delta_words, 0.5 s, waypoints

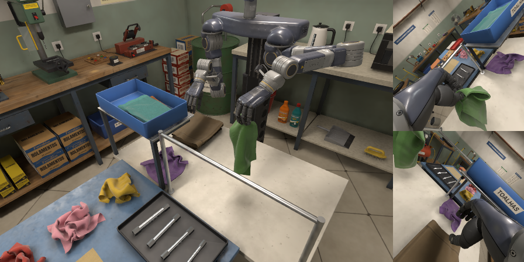R -32 621 1058, -9 98 -19, -43 -21 -88, 49, tips 15 15 124, 21 79 126, 4 79 126, -13 80 121, -27 82 109. L 155 494 748, -16 98 -7, 90 18 40, 0, tips 14 -41 125, 21 -57 126, 5 -57 126, -12 -48 121, -28 -51 109. Base. Camera 845, -3 58 81, 100 5 0

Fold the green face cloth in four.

R right 0 tipaway 0 open 1t500500500i500500500m500500500r500500500l500500500 L up 5 near 1 tipaway 0 close 1t507461477i499525488m500512493r500500500l500501500 B500500500
